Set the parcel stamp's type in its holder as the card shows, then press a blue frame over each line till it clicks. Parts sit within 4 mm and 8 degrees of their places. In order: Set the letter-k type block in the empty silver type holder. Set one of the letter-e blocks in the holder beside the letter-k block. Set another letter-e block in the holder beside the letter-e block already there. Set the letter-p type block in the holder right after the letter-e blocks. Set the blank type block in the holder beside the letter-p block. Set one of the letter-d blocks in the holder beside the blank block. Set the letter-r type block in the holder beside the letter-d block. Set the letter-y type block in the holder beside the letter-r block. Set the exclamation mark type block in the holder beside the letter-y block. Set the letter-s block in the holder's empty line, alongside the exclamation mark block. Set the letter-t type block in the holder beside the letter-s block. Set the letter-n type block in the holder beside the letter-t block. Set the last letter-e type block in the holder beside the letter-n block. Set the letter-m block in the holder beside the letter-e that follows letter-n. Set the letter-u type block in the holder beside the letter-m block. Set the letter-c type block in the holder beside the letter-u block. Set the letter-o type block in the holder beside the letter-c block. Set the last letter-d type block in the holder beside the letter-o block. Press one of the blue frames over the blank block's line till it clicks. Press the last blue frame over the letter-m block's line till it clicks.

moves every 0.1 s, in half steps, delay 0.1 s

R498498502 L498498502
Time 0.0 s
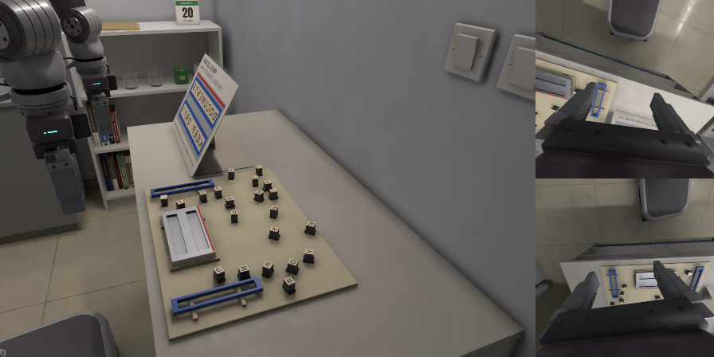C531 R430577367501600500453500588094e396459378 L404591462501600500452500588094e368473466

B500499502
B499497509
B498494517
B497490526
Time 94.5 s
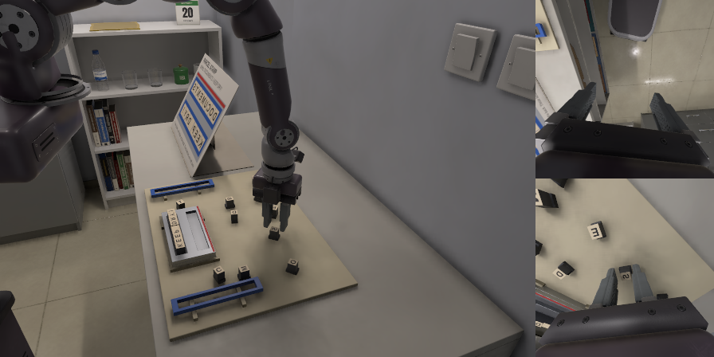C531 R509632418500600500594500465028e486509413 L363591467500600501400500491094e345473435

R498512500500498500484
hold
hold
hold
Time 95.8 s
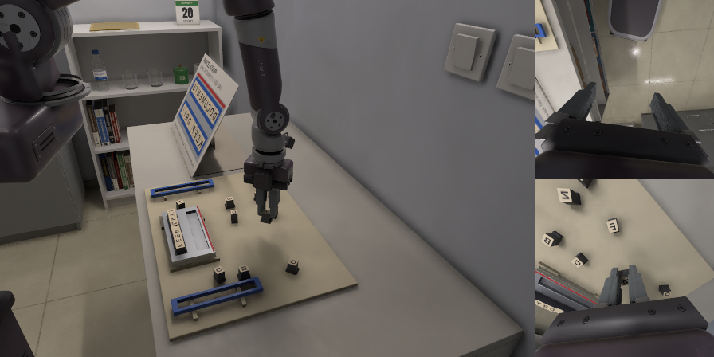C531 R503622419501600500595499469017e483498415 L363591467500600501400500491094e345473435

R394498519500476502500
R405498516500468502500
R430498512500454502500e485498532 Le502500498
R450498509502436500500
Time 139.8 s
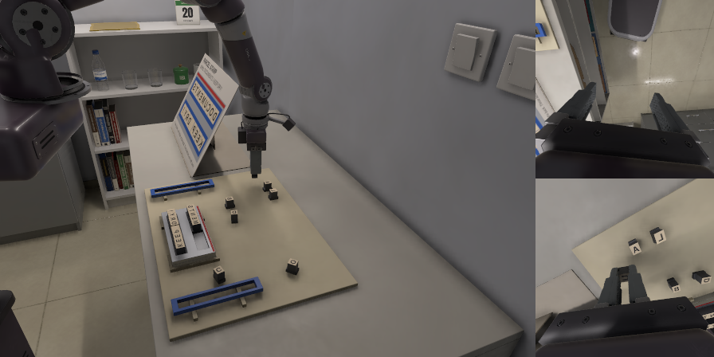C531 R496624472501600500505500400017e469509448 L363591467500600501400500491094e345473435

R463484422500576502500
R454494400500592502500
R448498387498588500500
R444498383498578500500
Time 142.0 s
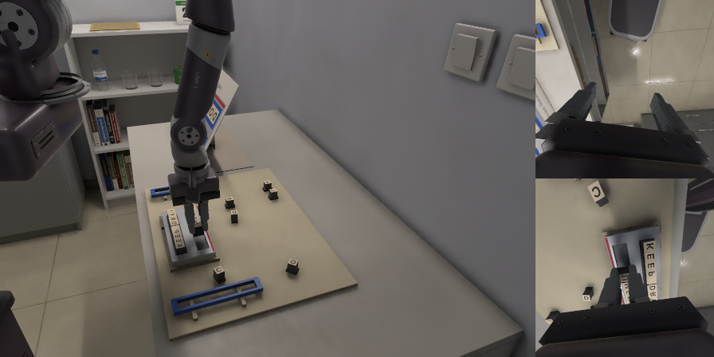C531 R467627409500600500406500465017e477501412 L363591467500600501400500491094e345473435

R498508500
R498508498
R498508498
R498508500
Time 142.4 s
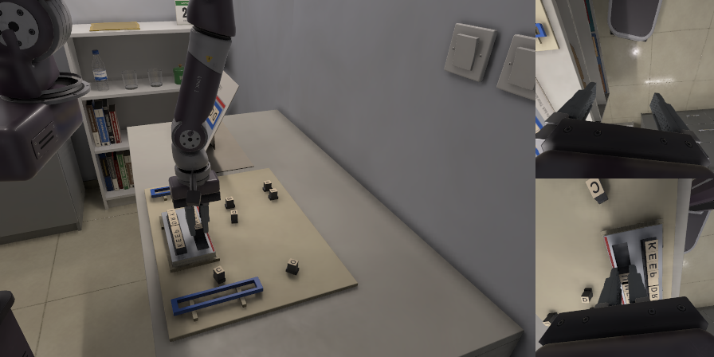C531 R467629410500600500406500465017e477504412 L363591467500600501400500491094e345473435

R498508500
R498508500
R498498500
hold
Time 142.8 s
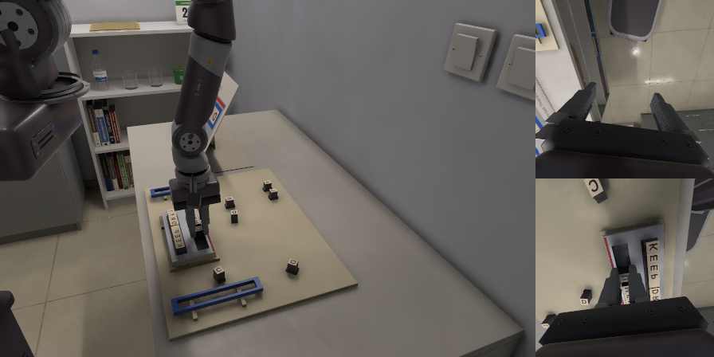C531 R467630410500600500406500465017e477504412 L363590467500600501400500491094e345473435

hold
hold
hold
hold
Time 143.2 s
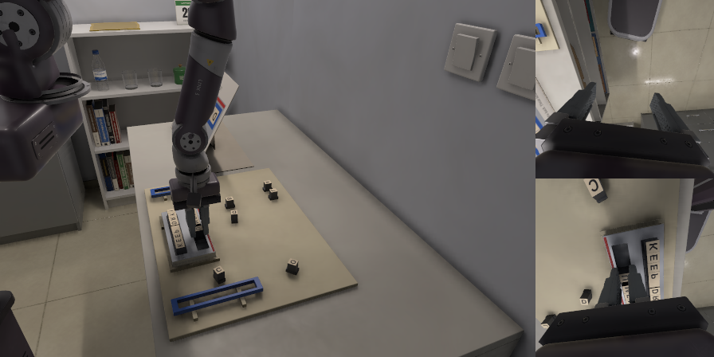C531 R467630410500600500406500465017e477504413 L363591467500600501400500491094e345474435

R498498498500500500511
hold
hold
hold
hold
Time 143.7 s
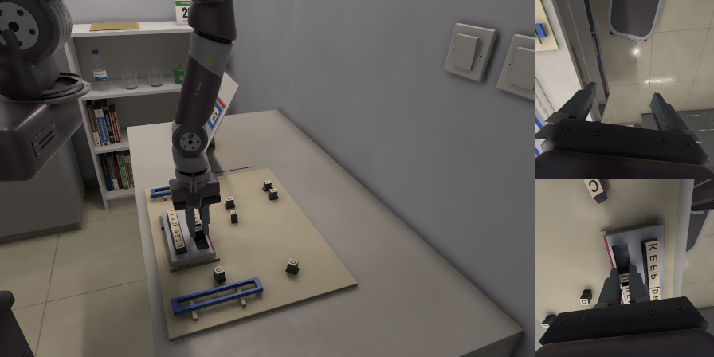C531 R467630410500600500406500465029e477504412 L363591467500600501400500491094e345473435

hold
R500496500
R500490500
R498480498
R499474496500504500500
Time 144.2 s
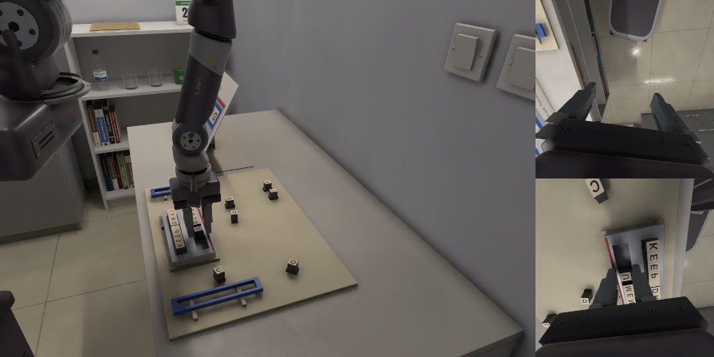C531 R467629410500600500406500465028e477503412 L363591467500600501400500491094e345473435

R502476488500514500500
R509486477500530500500
R516494462500552500500
R522498445500576500500
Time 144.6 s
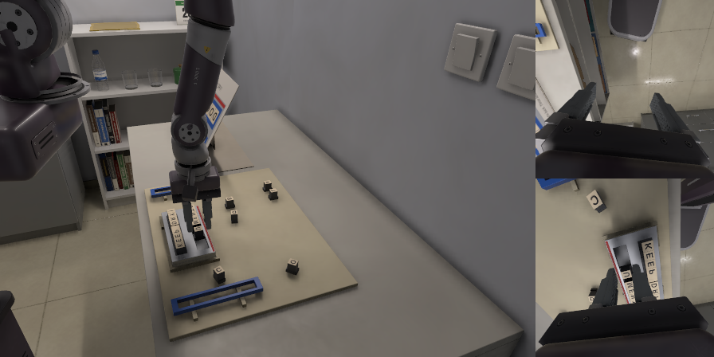C531 R469625406500600500402500482028e477498406 L363591467500600501400500491094e345473435

R528498433500592500500
R531498426500602500500
R529500427498598500500
R523502437498584500500
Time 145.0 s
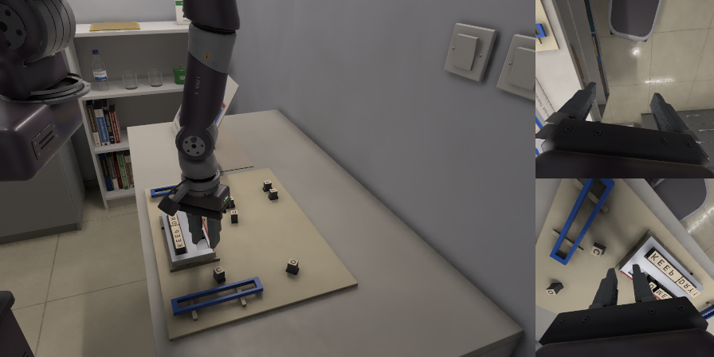C531 R474625393500600501409500542028e478498392 L363591467500600501400500491094e345473435

R519504454498564500500
R512510471498542500500
R506512487498522500500
R503510494500508500500
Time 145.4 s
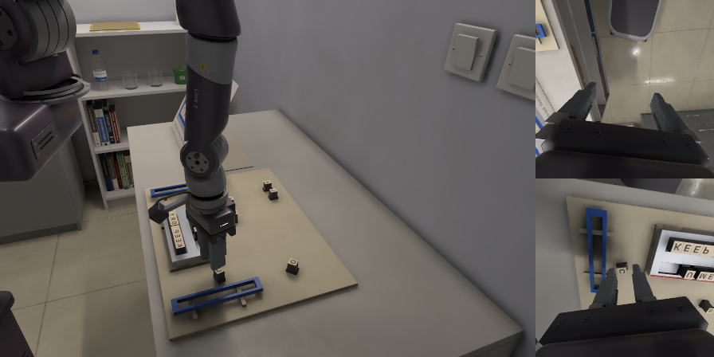C531 R478626383500600500441500581028e478499383 L363590467500600501400500491094e345473435

R498506500500502500500
R498502500
hold
hold
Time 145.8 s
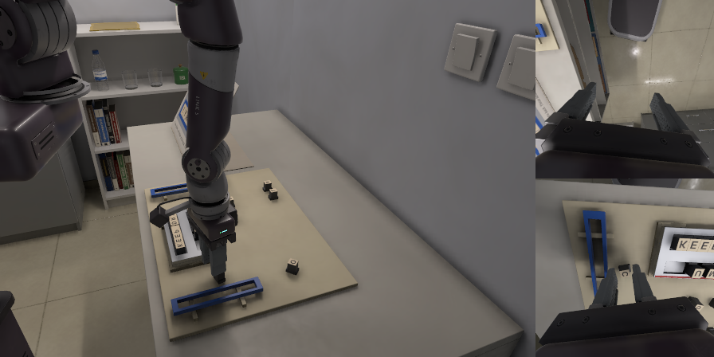C531 R479628382500600500444500583028e478501382 L363590467500600501400500491094e345473435

R498502500
R498510500
R498518500
R498522500
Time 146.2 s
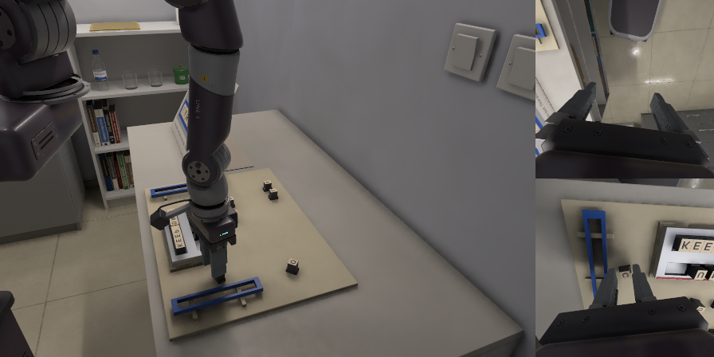C531 R479630382500600500444500583028e478502382 L363591467500600501400500491094e345473435

R498520498
R498512500500500500484
R500504500
hold
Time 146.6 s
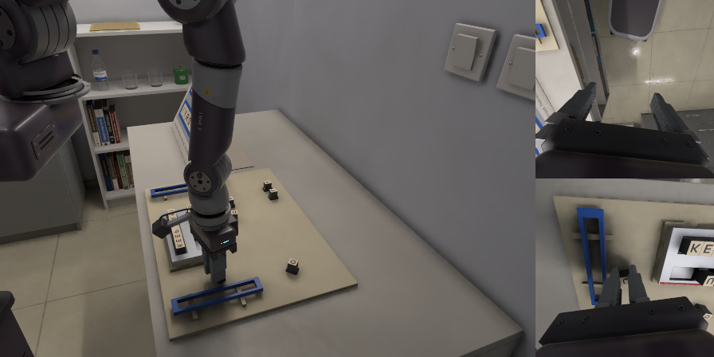C531 R479634382500600500444500583017e479507382 L363590467500600501400500491094e345473435

hold
R498498500
R498492500
R498480500
R498462502
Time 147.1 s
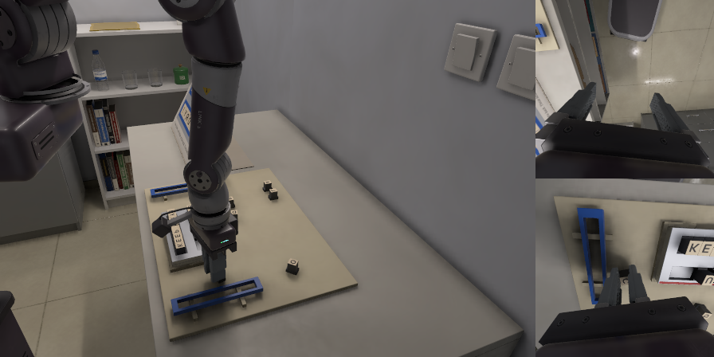C531 R479633382500600500444500583017e479506382 L363591467500600501400500491094e345474435

R495450503500498500500
R492454511500490500500
R489464523500478500500
R485478534500458500500
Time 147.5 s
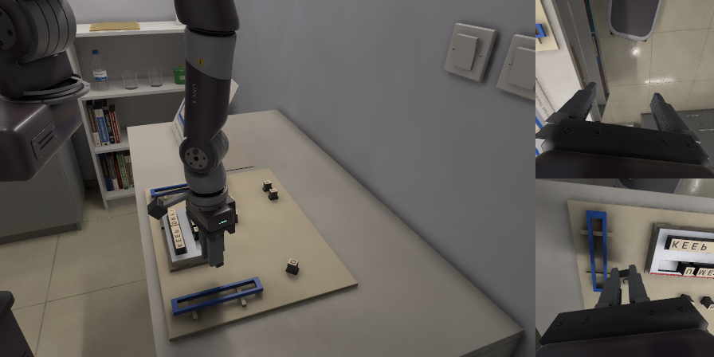C531 R478622384500600500438501578017e477496385 L363590467500600501400500491094e345473435

R480492543500436500500
R475498549502414500500
R474498551502400500500
R477498549502396500500
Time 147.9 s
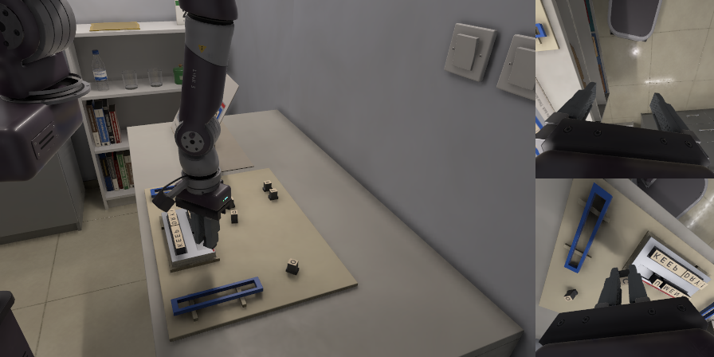C531 R474622394500600500407500536017e477495392 L363591467500600501400500491094e345473435

R478500543502406500500
R481502532502426500500
R487508520500448500500
R492516511500472500500
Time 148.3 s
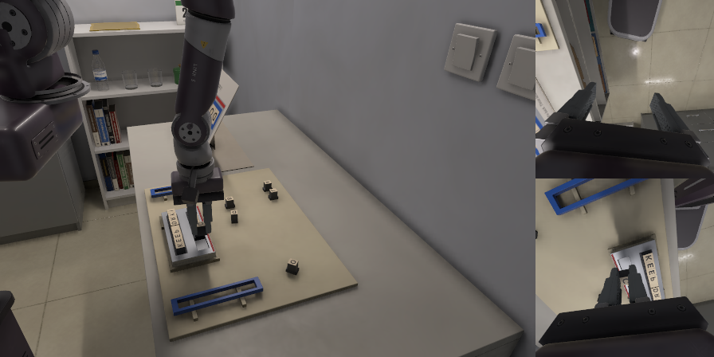C531 R470622402500600500404500473017e476495402 L363591467500600501400500491094e345473435

R495520503502490500500
R498516500
R500510498500500498500
R498504498
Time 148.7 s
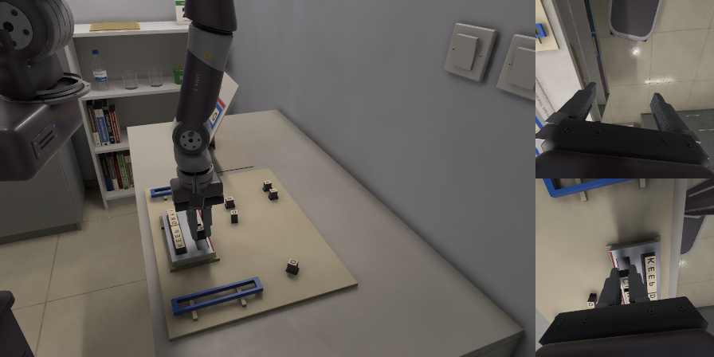C531 R469627403500600500406500465017e477500404 L363591467500600501400500491094e345473435

hold
hold
hold
R500500500
R500502502
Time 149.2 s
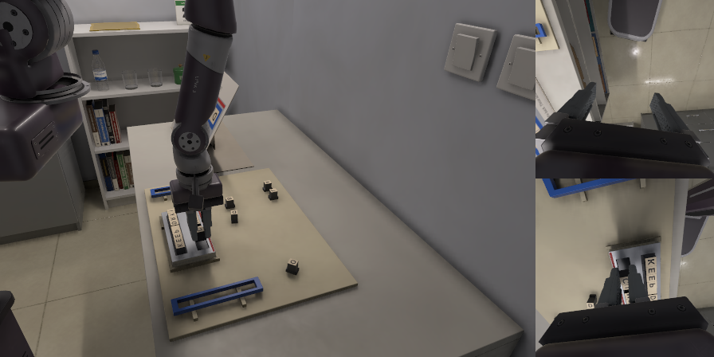C531 R469627403500600500406500465017e477501404 L363591467500600501400500491094e345473435

R497504504500502500500
R498506502
R498508500
R498508500
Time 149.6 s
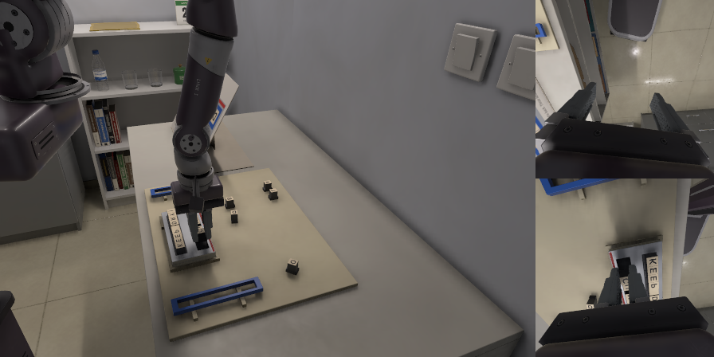C531 R469629404500600500406500466017e478502405 L363591467500600501400500491094e345473435

R498508500
R498508500
R498508500
R498508500
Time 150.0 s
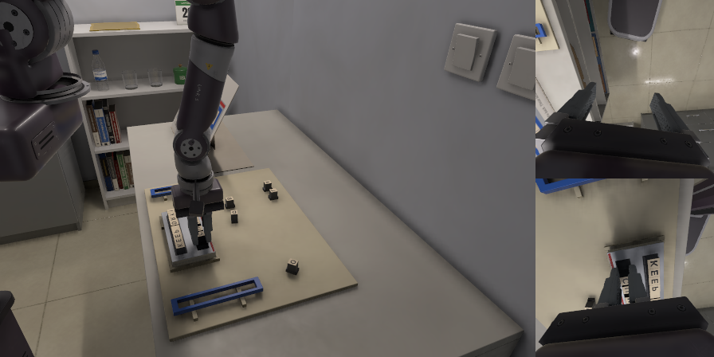C531 R469630404500600500406500466017e478504405 L363590467500600501400500491094e345473435

R498498500
hold
hold
hold
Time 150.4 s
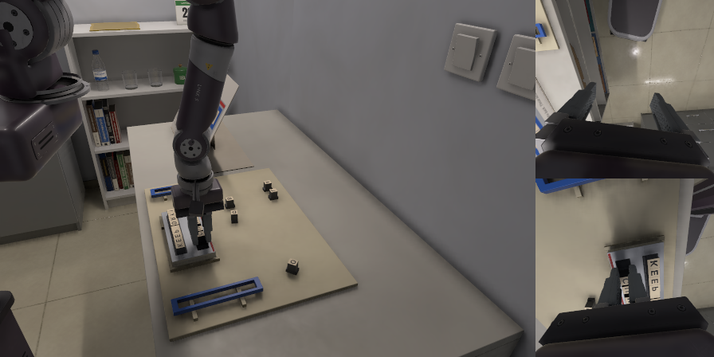C531 R469630404500600500406500466017e478504405 L363591467500600501400500491094e345474435

hold
hold
R495498505
R494498511
